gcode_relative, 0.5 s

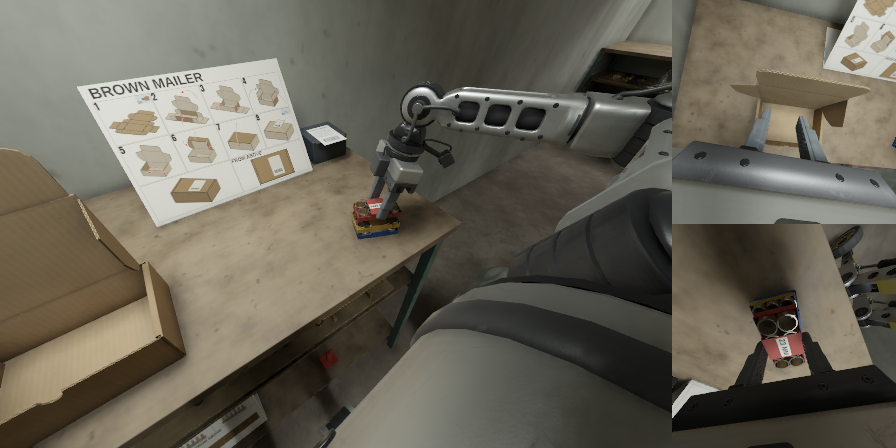R 356 -385 68, 12 21 -97, -88 48 0, 47. L 444 197 311, 49 -8 -87, -16 -99 0, 36. Base. Head -40 45. Camera 102 -53 414, 54 -46 -70, -64 -76 0

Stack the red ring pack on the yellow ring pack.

T1 G91 G1 X0.0 Y-0.3 Z-12.7 A-0.1 B-0.1 C0.0 S74.1
